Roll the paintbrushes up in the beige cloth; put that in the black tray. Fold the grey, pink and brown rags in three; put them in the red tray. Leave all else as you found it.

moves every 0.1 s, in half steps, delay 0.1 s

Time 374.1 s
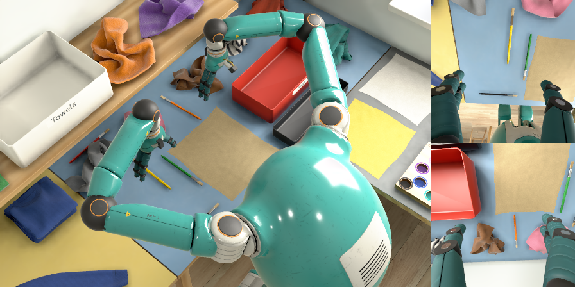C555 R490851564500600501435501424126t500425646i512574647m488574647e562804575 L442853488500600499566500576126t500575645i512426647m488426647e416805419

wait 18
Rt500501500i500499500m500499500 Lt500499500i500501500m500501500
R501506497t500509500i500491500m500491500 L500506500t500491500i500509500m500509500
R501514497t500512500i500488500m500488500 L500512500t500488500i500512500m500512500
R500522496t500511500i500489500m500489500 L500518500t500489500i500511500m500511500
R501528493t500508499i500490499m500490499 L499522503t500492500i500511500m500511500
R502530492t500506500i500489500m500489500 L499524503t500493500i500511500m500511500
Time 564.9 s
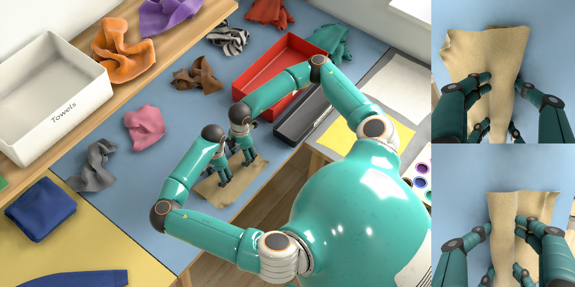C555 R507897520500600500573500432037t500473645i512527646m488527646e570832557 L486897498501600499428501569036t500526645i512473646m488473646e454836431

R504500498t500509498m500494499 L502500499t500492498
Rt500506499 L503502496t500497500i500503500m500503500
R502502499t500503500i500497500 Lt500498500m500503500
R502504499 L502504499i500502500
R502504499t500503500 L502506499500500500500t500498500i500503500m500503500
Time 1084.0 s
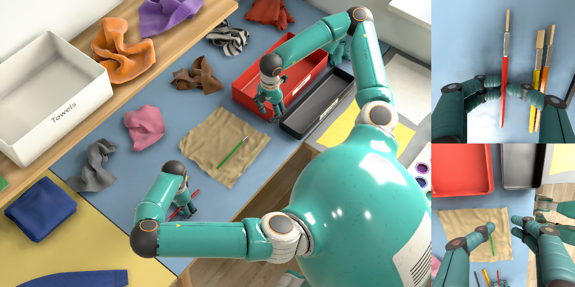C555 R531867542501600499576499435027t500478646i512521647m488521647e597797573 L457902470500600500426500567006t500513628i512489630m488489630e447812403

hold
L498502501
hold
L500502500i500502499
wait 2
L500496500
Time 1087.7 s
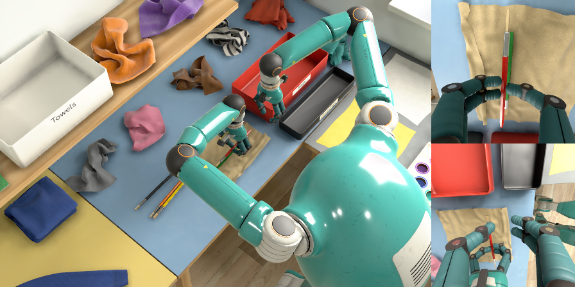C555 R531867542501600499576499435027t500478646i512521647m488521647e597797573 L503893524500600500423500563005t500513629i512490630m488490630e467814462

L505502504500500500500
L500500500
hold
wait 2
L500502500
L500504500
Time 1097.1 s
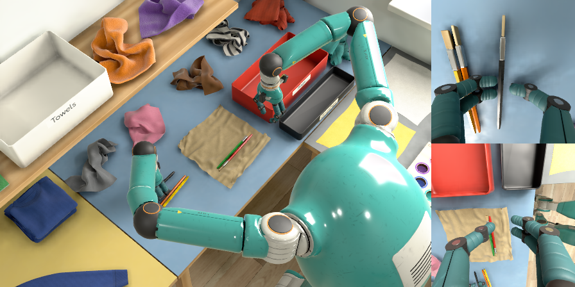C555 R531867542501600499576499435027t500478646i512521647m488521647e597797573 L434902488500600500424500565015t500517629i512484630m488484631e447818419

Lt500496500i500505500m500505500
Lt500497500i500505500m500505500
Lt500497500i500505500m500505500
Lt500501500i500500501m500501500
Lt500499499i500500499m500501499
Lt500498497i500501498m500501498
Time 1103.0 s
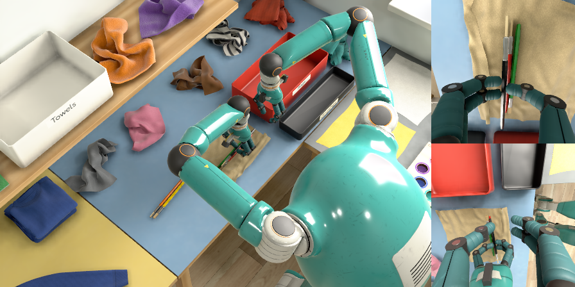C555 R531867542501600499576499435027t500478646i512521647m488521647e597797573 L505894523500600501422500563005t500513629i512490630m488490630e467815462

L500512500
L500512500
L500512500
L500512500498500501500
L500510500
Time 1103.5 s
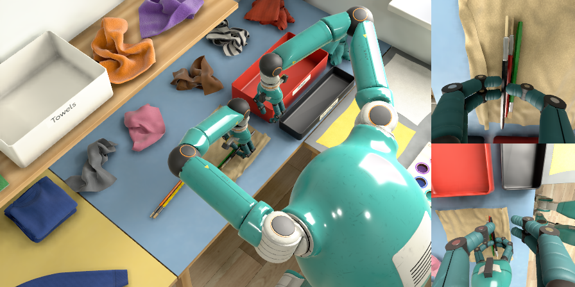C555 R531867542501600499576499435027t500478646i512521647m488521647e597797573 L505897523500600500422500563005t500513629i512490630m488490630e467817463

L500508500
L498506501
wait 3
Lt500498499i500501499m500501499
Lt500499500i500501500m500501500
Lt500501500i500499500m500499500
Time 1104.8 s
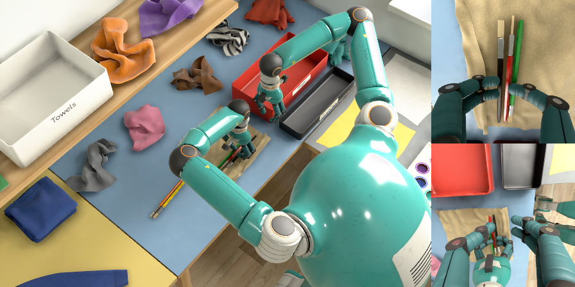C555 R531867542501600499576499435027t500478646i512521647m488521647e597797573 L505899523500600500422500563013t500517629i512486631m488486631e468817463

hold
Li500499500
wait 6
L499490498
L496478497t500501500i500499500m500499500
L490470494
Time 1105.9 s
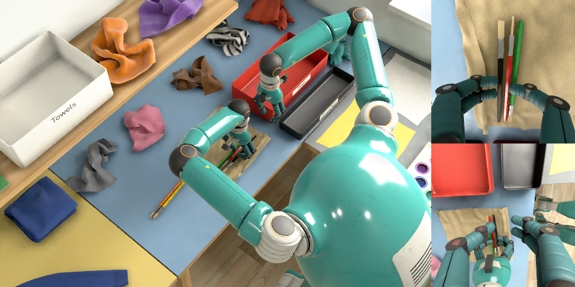C555 R531867542501600499576499435027t500478646i512521647m488521647e597797573 L505897523500600500422500563016t500517629i512484631m488484631e467816462

L482468487t500503500i500497500m500497500
L472470481
L463474479i500497500m500497500
L468480483t500501500
L477486487t500501500
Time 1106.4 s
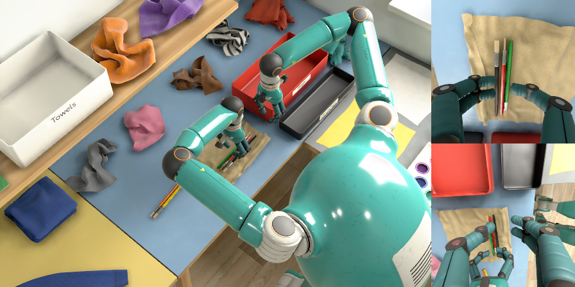C555 R531867542501600499576499435027t500478646i512521647m488521647e597797573 L498890519500600500422500563022t500520629i512481631m488481631e462812456

L490494494
L496498497
hold
hold
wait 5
L489500492500498500500
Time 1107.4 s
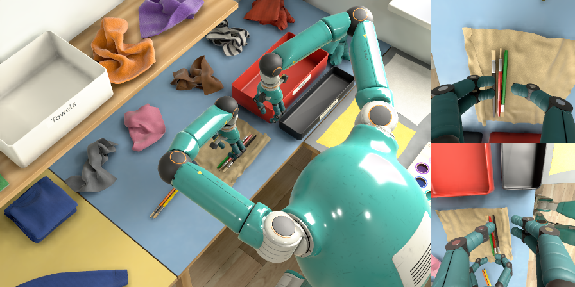C555 R531867542501600499576499435027t500478646i512521647m488521647e597797573 L496888518500600500422500563024t500521629i512480631m488480631e462811454

L474500482t500501500i500499500m500499500
L459500470
L449500464500498500500t500502500i500499500m500499500
L444500460t500501500i500499500
L444502460500498500500t500501500i500499500m500499500e475490445
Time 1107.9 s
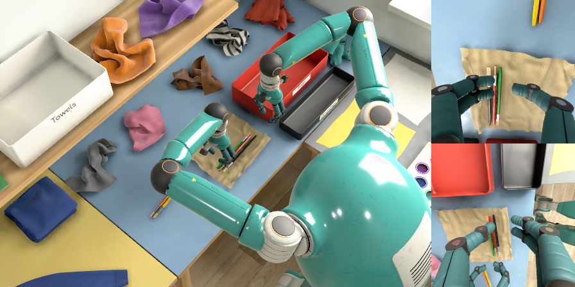C555 R531867542501600499576499435027t500478646i512521647m488521647e597797573 L485888510500600500421500562026t500522629i512479631m488479631e455811444

L444502460500498500500i500499500
L444500460500498500500t500501501i500498500m500498500
L444500460500498500500
L444498460500496500500t500502500
L444500460
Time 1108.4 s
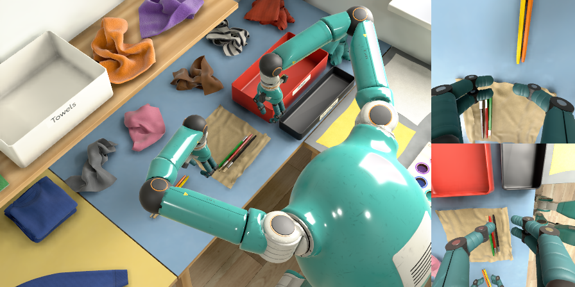C555 R531868542501600499576499435027t500478646i512521647m488521647e597797573 L470888499500600501420500560029t500524630i512477631m488477631e450810430

L444500460i500499500m500499500
L445502462498498501500
L447506461
L447514461500498500500
L449520462
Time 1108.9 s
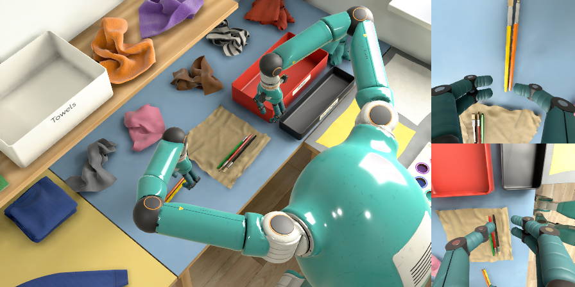C555 R531867542501600499576499435027t500478646i512521647m488521647e597797573 L455890488500600500419500559031t500525629i512476631m488476631e447811417

L457532467e496506472
L469538476
L481538485
L492532493
L499520498
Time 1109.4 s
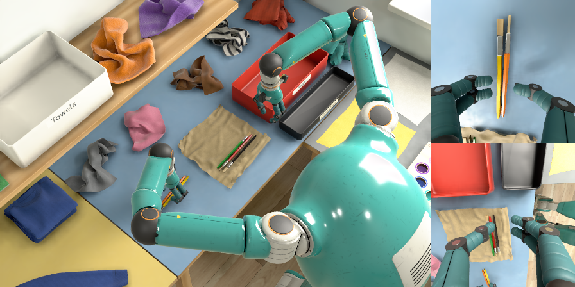C555 R531867542501600499576499435027t500478646i512521647m488521647e597797573 L447899482500600500419500558031t500525629i512476631m488476631e447814413

hold
hold
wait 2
L500504500
L500506500
L500508500
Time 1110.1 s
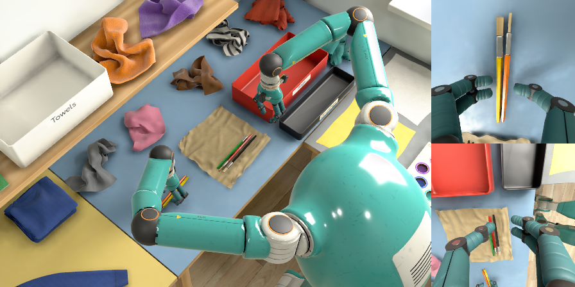C555 R531867542501600499576499435027t500478646i512521647m488521647e597797573 L448900482500600500419500558031t500525629i512476631m488476631e446815413

L500508500
L500508500
L500506500
L500506500
L500506500
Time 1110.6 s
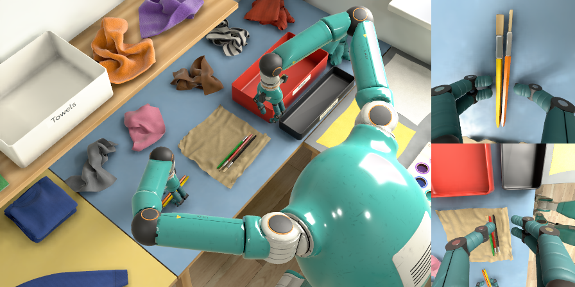C555 R531867542501600499576499435027t500478646i512521647m488521647e597797573 L448902482500600500419500558031t500525629i512476631m488476631e446816413

L500500500
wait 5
Lt500499500i500501500m500501500
Lt500495500i500505500m500505500
hold
Lt500496500i500505500m500505500
Lt500498500i500505500m500505500
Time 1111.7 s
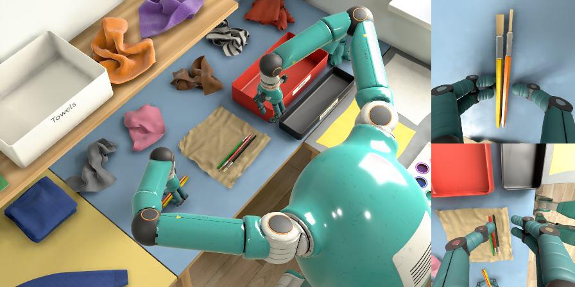C555 R531867542501600499576499435027t500478646i512521647m488521647e597797573 L448902482500600500419500558023t500520629i512480631m488480631e446816413

Lt500498500i500505500m500505500
Lt500497500i500505500m500505500
Lt500497500i500505500m500505500
Lt500501500i500502500m500502500
Lt500499499i500501499m500501499
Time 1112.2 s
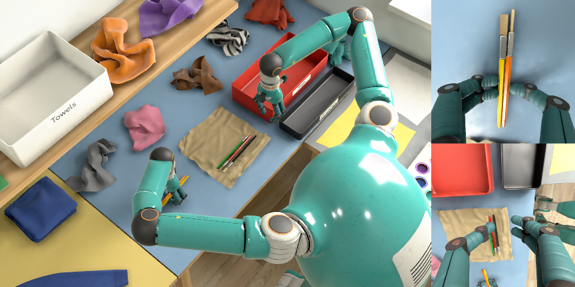C555 R531867542501600499576499435027t500478646i512521647m488521647e597797573 L448902482500600500419500558015t500519630i512486631m488486631e446816413

Lt500498498i500501498m500501498
Lt500496498i500503498m500503498
Li500503499m500503499
Lt500497499
hold
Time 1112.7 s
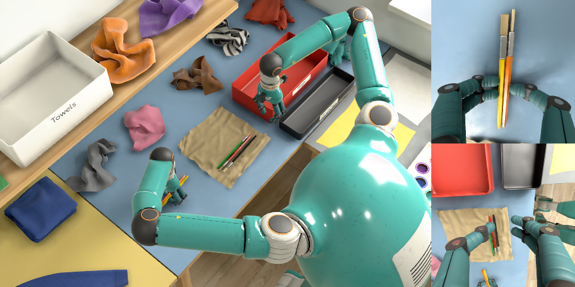C555 R531867542501600499576499435027t500478646i512521647m488521647e597797573 L448902482500600500419500558014t500518629i512486630m488487631e446816413

hold
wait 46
L500494500
L500486500
L500484500
L500484500
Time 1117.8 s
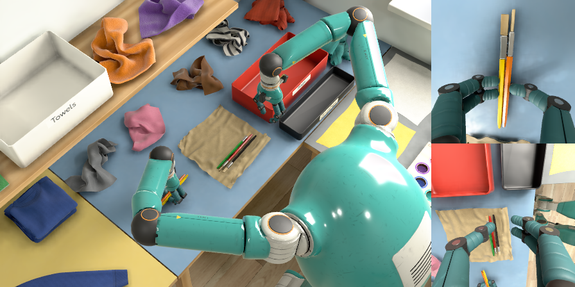C555 R531867542501600499576499435027t500478646i512521647m488521647e597797573 L448900483500600500419500558014t500518629i512487631m488487631e446815413

L500484500
L500486500
L500492500
hold
hold
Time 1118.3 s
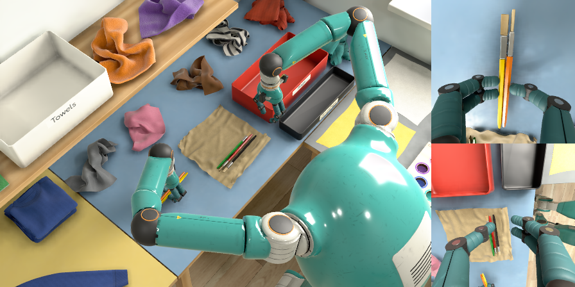C555 R531867542501600499576499435027t500478646i512521647m488521647e597797573 L448897482500600500419500558014t500518629i512487631m488487631e447813412

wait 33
L506492506
L511486512
L518480520
L524478523
L532482526
L538490527500502500500
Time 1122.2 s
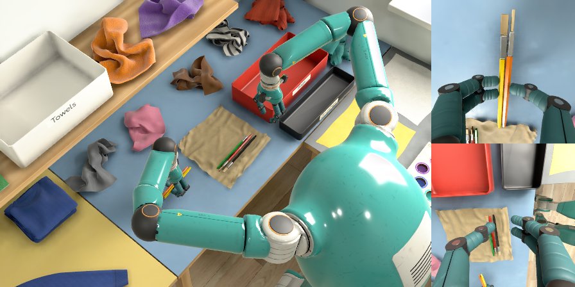C555 R531867542501600499576499435027t500478646i512521647m488521647e597797573 L452893487500600500419500558014t500518629i512487631m488487631e447812416

L538496527
L538498527
L538500527
L540500528500502500500e508496535
L540500528e509494538
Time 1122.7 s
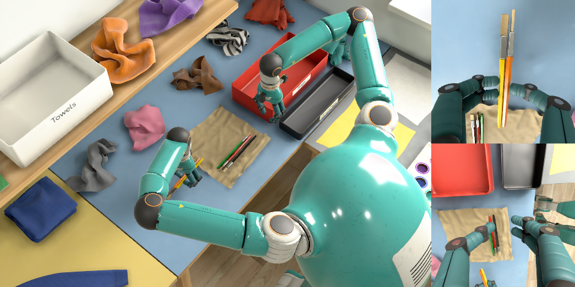C555 R531867542501600499576499435027t500478646i512521647m488521647e597797573 L462892494500600500419500559014t500518629i512487631m488487631e449812425

L540498528500502500500
L539500526
L539498526
L539498526500502500500
L540498528
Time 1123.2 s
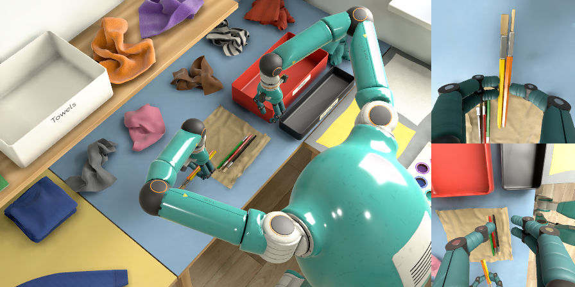C555 R531867542501600499576499435027t500478646i512521647m488521647e597797573 L473892502500600500420500560014t500518629i512487631m488487631e451812435

L540500528
L539500526
L539498526500502500500
L540498528
L540500528
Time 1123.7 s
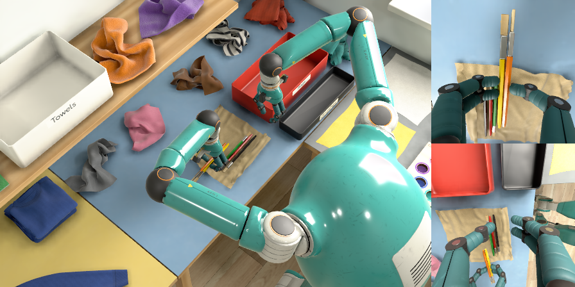C555 R531867542501600499576499435027t500478646i512521647m488521647e597797573 L484891509500600500421500562014t500518629i512487631m488487631e456812445

L538500527
L539498526500502500500
L539498526
L538502527e524498535
L536506528502502499500
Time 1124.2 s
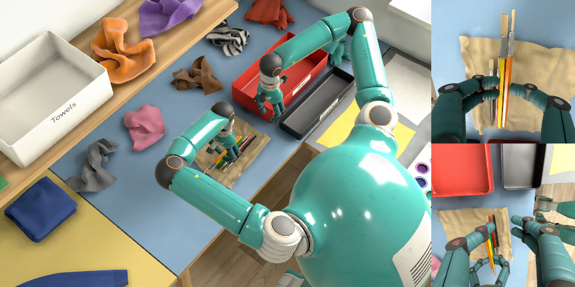C555 R531867542501600499576499435027t500478646i512521647m488521647e597797573 L495891516499600499422500562014t500518629i512487631m488487631e461813454

L535510531
L531514531
L522514524
L516512516500500500500
L508508510
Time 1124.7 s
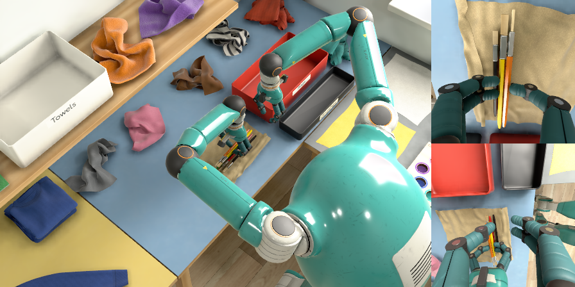C555 R531868542501600499576499435027t500478646i512521647m488521647e597797573 L502894524500600500422500563014t500518629i512487631m488487631e467816462

hold
hold
hold
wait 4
L500502500
L500506500
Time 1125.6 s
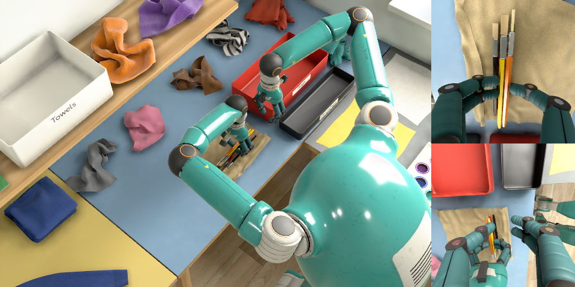C555 R531867542501600499576499435027t500478646i512521647m488521647e597797573 L503895525500600500422500563014t500518629i512487631m488487631e467816462

L500508500
L500506500
L500506500
L500506500
L500506500
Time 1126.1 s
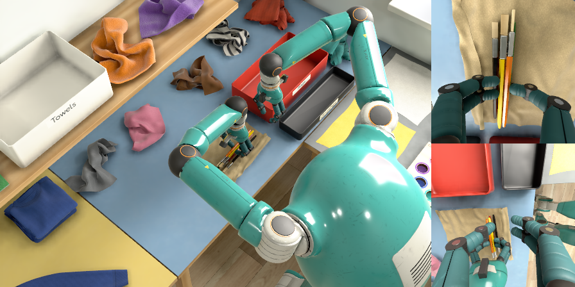C555 R531867542501600499576499435027t500478646i512521647m488521647e597797573 L503897525500600500422500563014t500518629i512487631m488487631e467817463

L500506500
L500506500
L500506500
L500506500
L500506500
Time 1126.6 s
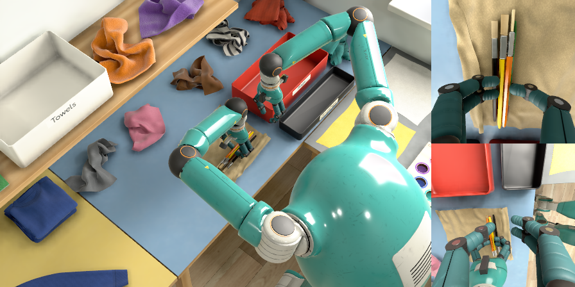C555 R531867542501600499576499435027t500478646i512521647m488521647e597797573 L503899525500600500422500563014t500518629i512487631m488487631e467818463

L500506500
L500506500
hold
hold
L500500500
Lt500498500
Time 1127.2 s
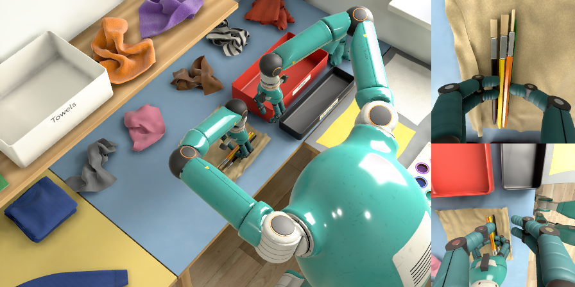C555 R531867542501600499576499435027t500478646i512521647m488521647e597797573 L503900525500600500422500563014t500518629i512487631m488487631e468819463

Lt500499500i500501500m500501500
Lt500500499i500499500m500499500
Lt500501499i500498500m500498500
Lt500503500i500497500m500497500
Lt500504500i500496500m500496500
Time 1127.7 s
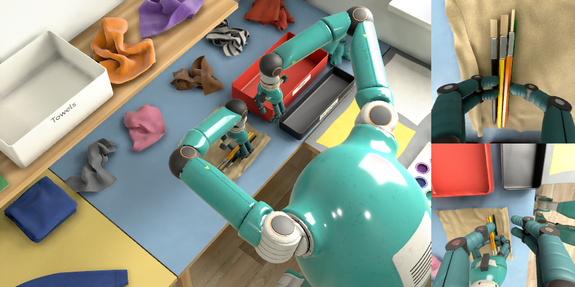C555 R531867542501600499576499435027t500478646i512521647m488521647e597797573 L503900525500600500422500563018t500520629i512485631m488485631e468819463

Lt500504500i500494500m500494500
Lt500501500
hold
hold
hold
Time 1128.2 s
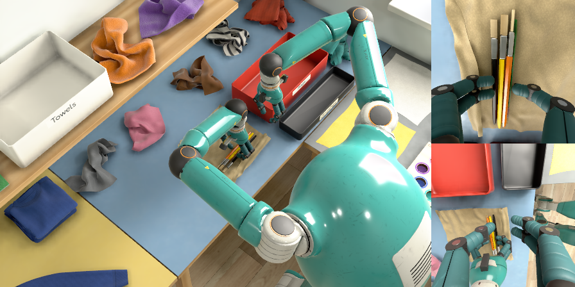C555 R531867542501600499576499435027t500478646i512521647m488521647e597797573 L503900525500600500422500563026t500522629i512479631m488479631e468819463

hold
hold
hold
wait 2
L499488498
L498472496t500502500i500499500m500498500
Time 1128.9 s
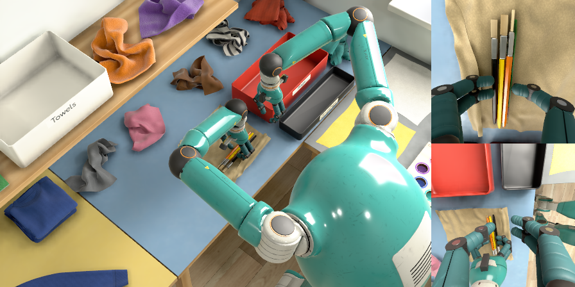C555 R531867542501600499576499435027t500478646i512521647m488521647e597797573 L503899525500600500422500563026t500522629i512479631m488479631e467818463

L497462486
L492462473t500503501i500497500m500497500
L485470456500498500500t500503501i500496500m500497500
L483478443499496498500t500503500m500497500
L481480440t500505500i500495500m500495500
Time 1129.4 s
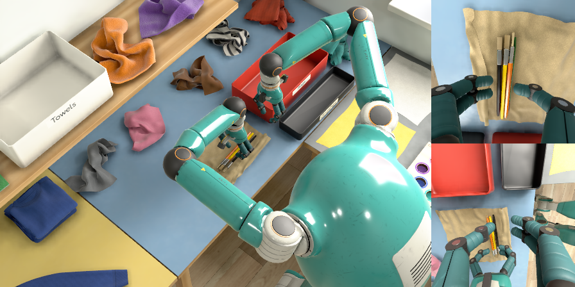C555 R531867542501600499576499435027t500478646i512521647m488521647e597797573 L500891517500600500422500562033t500526630i512476631m488476631e461812454

L481480440t500503500i500497500m500497500e472472449
L480482438500498500500t500506500i500494499m500495499e472476445
L481482440t500502500i500498500m500498500e476482447
L485488451497498499500t500504501i500495501m500495501
L489490467t500503501
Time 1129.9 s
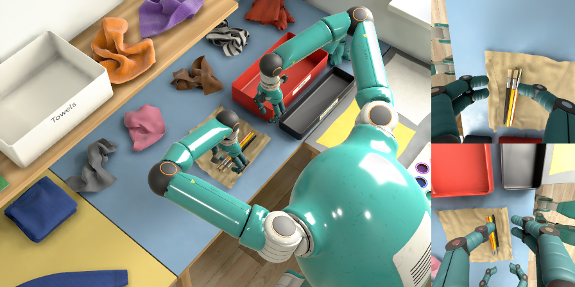C555 R531868542501600499576499435027t500478646i512521647m488521647e597797573 L495886501500600501421500561044t500531630i512470631m488470631e454807440

L495496482
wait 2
L500500500
hold
Lt500505505i500495505m500495505
Lt500515512i500482513m500482513
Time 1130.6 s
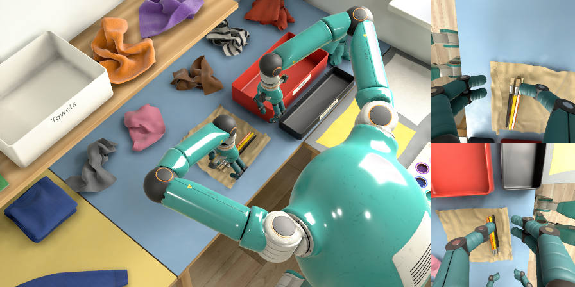C555 R531867542501600499576499435027t500478646i512521647m488521647e597797573 L495885497501600500420501560052t500535632i512466633m488466633e454806438

Lt500527515i500474515m500473515
Lt500531510i500471509m500470509
Li500481503m500481503
Lt500515499i500489500m500489500
Li500493499m500494499
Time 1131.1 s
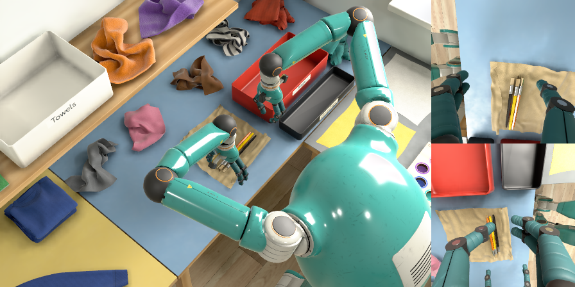C555 R531867542501600499576499435027t500478646i512521647m488521647e597797573 L495885498501600500420501560124t500572646i512430647m488430647e454806438

hold
hold
Li500499500m500499500
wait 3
R500502500t500504500i500496500m500496500 Lt500496500i500504500m500504500
R499506498t500504499i500497499m500497499 Lt500488500i500512500m500512500
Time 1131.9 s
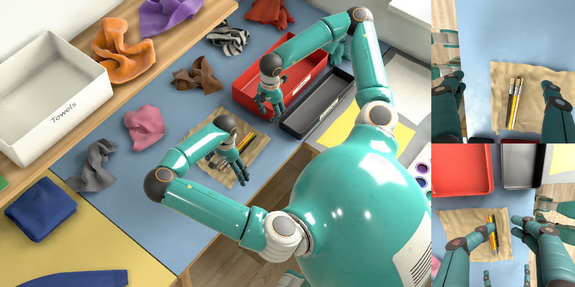C555 R531868542501600499576499435025t500478646i512521647m488521647e597797573 L495885498501600500420501560126t500575646i512427647m488427647e454806438

R499510498t500503500i500497500m500497500 L500502500t500488500i500512500m500512500
R499510498t500504499i500497499m500497499 L501502497t500490500i500511500m500511500
R499512498500498500500t500500501i500501500m500501500 L501502497t500493500i500511500m500511500
R498512496t500499500i500499500m500499500 L501502497t500494500i500512500m500511500
R498512496t500499500 L502504499t500494500i500511500m500511500
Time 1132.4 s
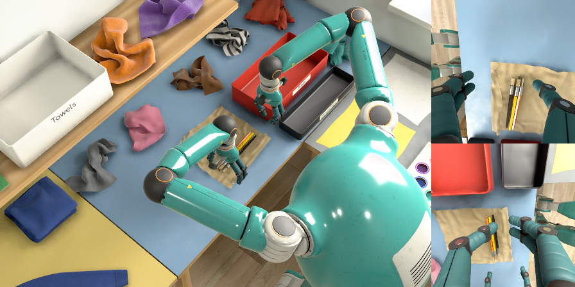C555 R531870541501600499577499436019t500482646i512518646m488518646e596798574 L495885497501600500420501560095t500559646i512446647m488446647e454807438

R499512498 Lt500494500i500511500m500511500
R499512498 L500502500t500493500i500512500m500511500
R497512499500498500500 L501502497t500492500i500512500m500511500
R496512497 Lt500491500i500512500m500512500
R498512496i500501500 L501502497t500491500i500512500m500512500
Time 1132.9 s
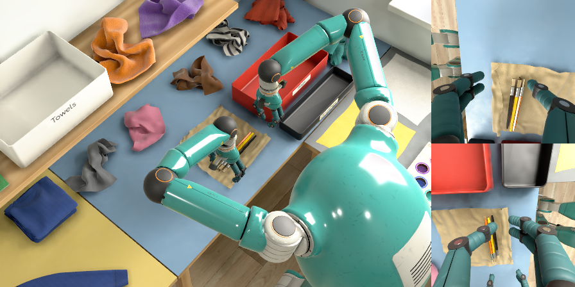C555 R530874541501600499577499436018t500481645i512517646m488517646e594800574 L495886497501600500420501560068t500548646i512463647m488463647e453807438

R499512498 Lt500491500i500512500m500512500
R499512498 L502504499t500491500i500512500m500513500
R498512496 Lt500489500i500507500m500511500
R498512496500498500500 L501502497t500488500i500506500m500506500
R497512499 L501502497t500487500i500504500m500504500
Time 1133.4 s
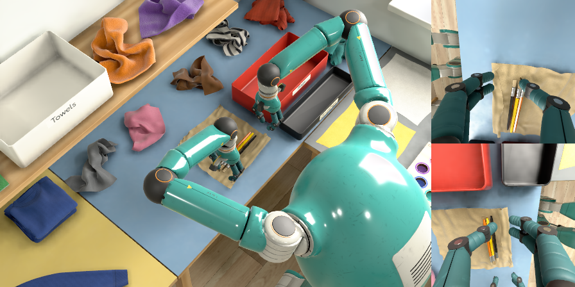C555 R530877540501600499577499437019t500481645i512518646m488517646e593801574 L495886496501600500420501560037t500533646i512478647m488479647e453807438

R497512499 Lt500490500i500501500m500501500
R498512496 L500502500500502500500t500496499i500505499m500504499
R498512496 L500502500t500496500i500501500m500501500
R499512498500498500500 L501504497t500496499i500502499m500502499
R499512498 Lt500494498i500503499m500503499
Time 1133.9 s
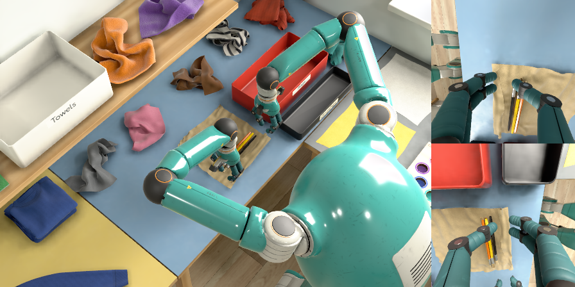C555 R529880539501600499578499437019t500481645i512518646m488517646e592803574 L495887496501600500421501561023t500522646i512481646m488482647e453808438

R499512498 L502502499t500498500i500499500m500499500
R498512496
R496512497 L502502499i500498501
R499512498501498502500 L501502497
R499512498
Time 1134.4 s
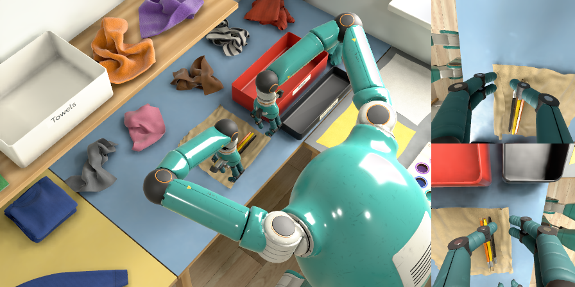C555 R529884539501600499579499438019t500481645i512518646m488517646e590805574 L496888495501600500421501561022t500520646i512481647m488481646e453808438

R499510498 L499502498
R499508498
R499506498 L500502500
R499504498
hold
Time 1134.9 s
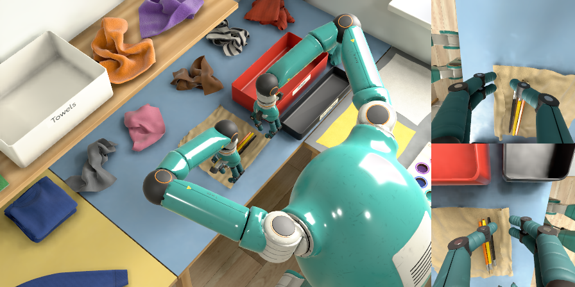C555 R529886538500600500579500438019t500481645i512518646m488517646e589806575 L496888495501600500421501561022t500520646i512481647m488481646e453808438

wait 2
R500502500 L502502499
R500506500 L502506499
R500510500 L500508500
R500512500 L500510500
R500512500e495500498 L500510500
